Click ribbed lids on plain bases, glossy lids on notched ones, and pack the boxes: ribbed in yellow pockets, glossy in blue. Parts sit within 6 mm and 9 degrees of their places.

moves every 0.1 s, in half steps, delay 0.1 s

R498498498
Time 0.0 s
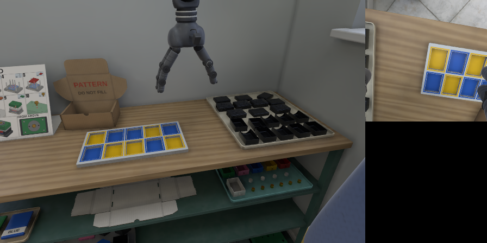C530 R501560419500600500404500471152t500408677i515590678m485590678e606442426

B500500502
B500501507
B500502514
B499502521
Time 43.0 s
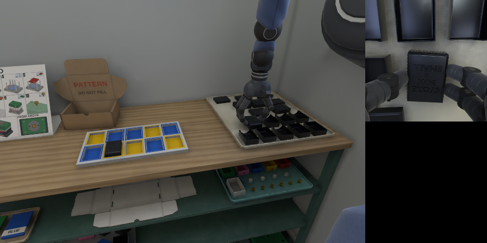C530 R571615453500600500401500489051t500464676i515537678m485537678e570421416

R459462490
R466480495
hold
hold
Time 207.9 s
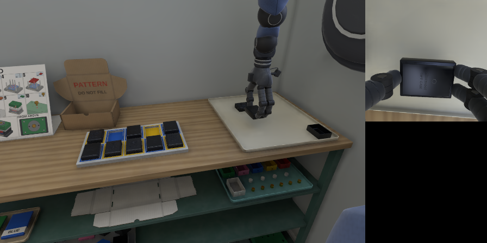C530 R569604455500600500522500402072t500454676i515548678m485548678e555415412

R375494481
R375494481
R375494481
R375496481500502500500
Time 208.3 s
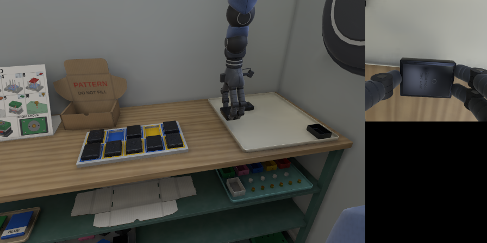C530 R542603451501600500522500402072t500454676i515548678m485548678e546412409

R375498481500502502500
R377498484
R377498484
R377498484
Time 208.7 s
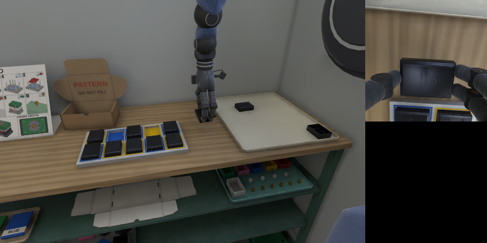C530 R515603447500600500521500402072t500454676i515548678m485548678e538412409

R377500482
R377502482
R377502484
R377502482e447540518
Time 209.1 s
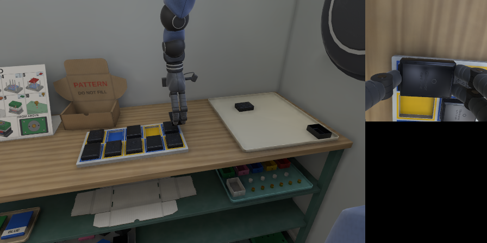C530 R487603444500600500521500402072t500454676i515548678m485548678e530416411

R379504482e444544517
R379506482e445548518
R377506482500502502500
R377506482
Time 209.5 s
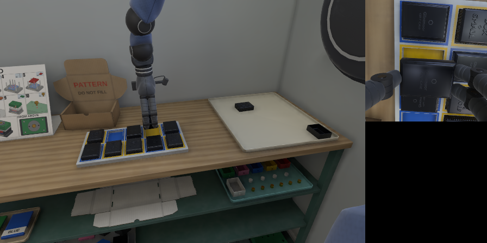C530 R460605440500600500520500402072t500454676i515548678m485548678e519424413

R381506482
R387508484e435558509
R405506485
R431504488
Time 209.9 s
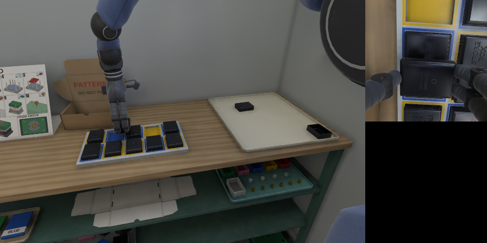C530 R434607437500600500520499402072t500454676i515548678m485548678e507434415

R467498493
R493496496
hold
hold
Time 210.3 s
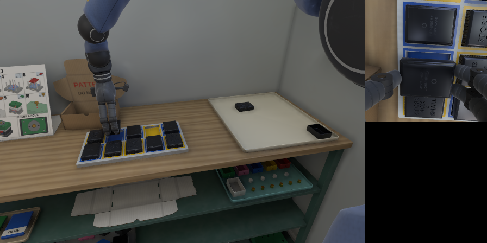C530 R427608436500600500520500402072t500454676i515548678m485548678e502438415

hold
hold
hold
R504496501
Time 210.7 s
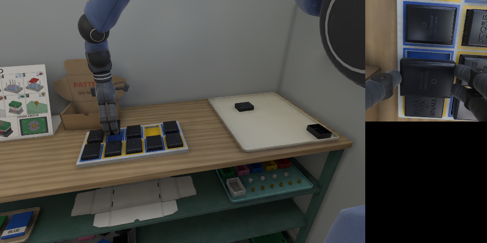C530 R427608436500600500520500402072t500454676i515548678m485548678e502438415

hold
R504496499
hold
hold
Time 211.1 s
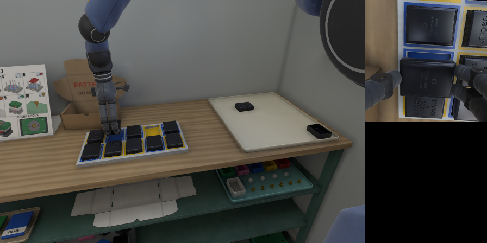C530 R428608436500600500520500402072t500454676i515548678m485548678e502438416

R503512496500500498500
R503526496
R503532496
R504526499
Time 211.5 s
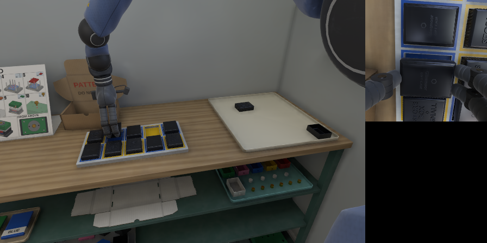C530 R428612436501600500520500402072t500454676i515548678m485548678e501441416

R505518497
R502508498
R502502498
hold
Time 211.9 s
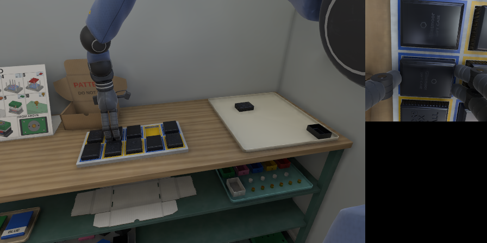C530 R428616436501600500520500402072t500454676i515548678m485548678e500444418

hold
Rt500514498i500489499m500489499
R502500498t500499500i500499500m500499500
R502498498t500499500i500501500m500501500
R502496498t500498500i500503500m500503500
R502490498t500498500i500504500m500504500
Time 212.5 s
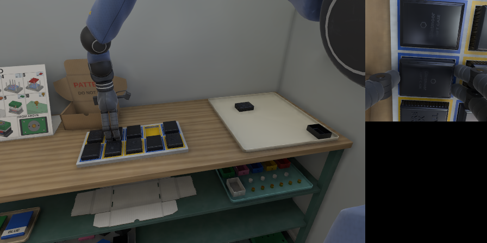C530 R428616436501600500520499402075t500451676i515548678m485548678e500445418

R502482498
R502470498i500503500m500503500
R505458497502502500500t500498500i500499500m500499500
R521450498502508500500i500499500m500499500e514470491
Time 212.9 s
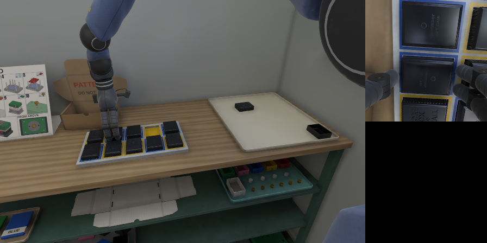C530 R428614436500600500520500402080t500449676i515552678m485552678e501442417

R545448499500514500500e530464494
R578454497500520500500e551460498
R605466496500526500500e565460501
R621474498500530500500e571462502
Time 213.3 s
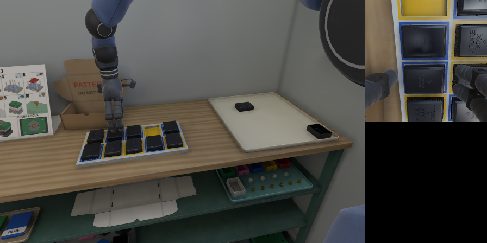C530 R437604436500600501510501400081t500448676i515551678m485551678e509432415

R627482497500530500500e569466502
R629490497498530500500e566472499
R629494497498530498500
R629494497500530498500
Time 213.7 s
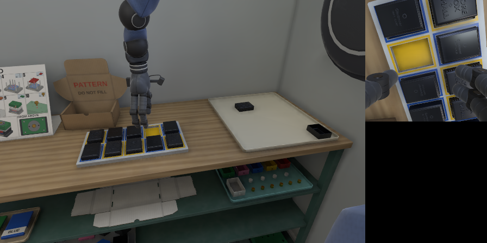C530 R464600435499600501487500401081t500448676i515551678m485551678e526422414

R629494497500530500500
R631496498500530500500e554480494
R629498497500528498500
R627498497500528498500
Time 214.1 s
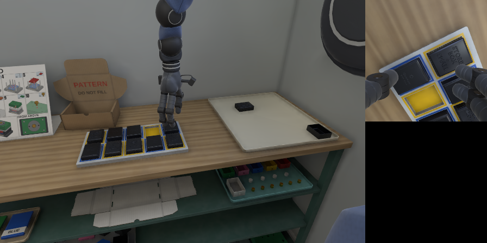C530 R491600435499600501465500406081t500448676i515551678m485551678e541415412

R627500495498530500500
R631500496498530500500
R631502498500530498500
R629502497500530498500
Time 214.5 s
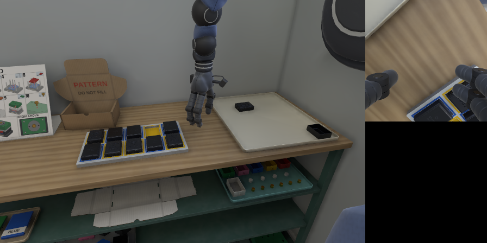C530 R519601435499600500446500416081t500448676i515551678m485551678e554411409

R625504496500530498500
R627504497500530498500
R627504497500530498500
R627506497500530500500e537506499
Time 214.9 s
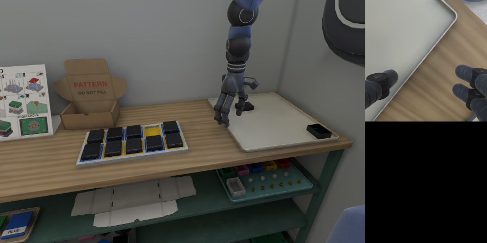C530 R547602434500600500428500431081t500448676i515551678m485551678e567409407

R627508495500528500500e476508509
R625508496500528498500e439514520
R623506498500530498500e447526528
R625506496500530500500e499530526
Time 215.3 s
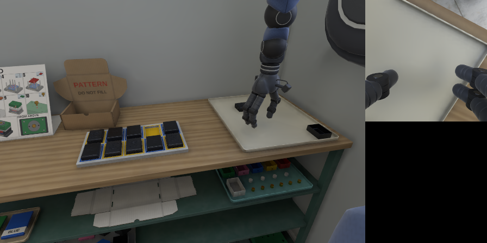C530 R575604434500600500414500448081t500448676i515551678m485551678e566410407

R627506495500530500500e545528519
R629508495500530498500e566528515
R624508494500528498500e569528512
R601506496500524498500e559526510
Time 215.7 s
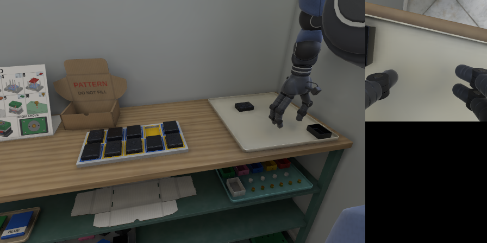C530 R602606434500600500405500469081t500448676i515551678m485551678e573414411

R574504496500518498500e543522509
R539500498500510498500e521516506
R513498498
hold
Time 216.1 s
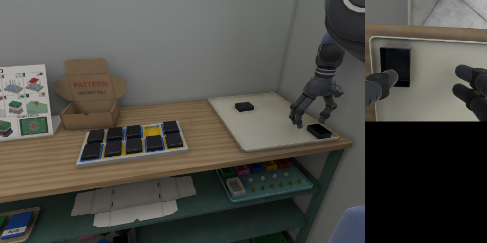C530 R619608433499600500402499482081t500448676i515551678m485551678e584418411

hold
hold
hold
R496496497
R494496499
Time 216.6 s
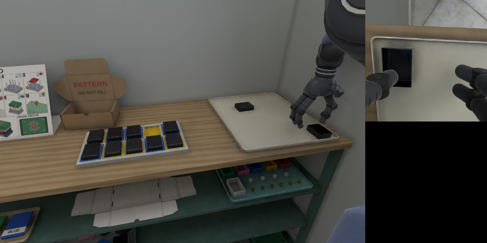C530 R620608433500600500402500482081t500448676i515551678m485551678e584418411

hold
hold
hold
R499516496
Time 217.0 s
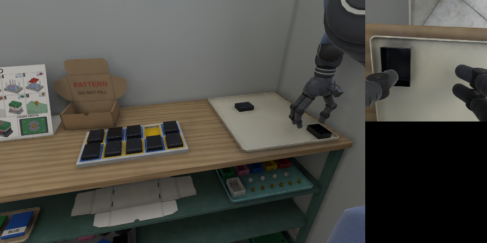C530 R619608434500600500402500482081t500448676i515551678m485551678e583418411

R499534496e518534522
R497540495e535536517
R495532497e541528508
R483520495e521518508
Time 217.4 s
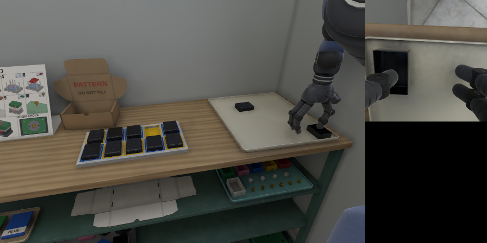C530 R619615433500600500402500482081t500448676i515551678m485551678e588422413

R469506492
R451498488
R436498485
R427498486
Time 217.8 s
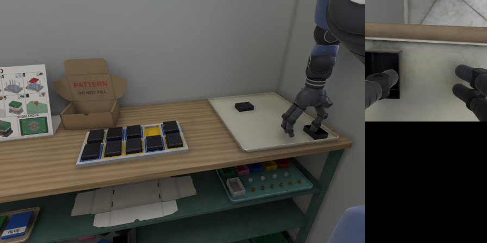C530 R611617432500600500402500482081t500448676i515551678m485551678e589423414

R428498484500498500500
R436498485
R447494487
R473480493
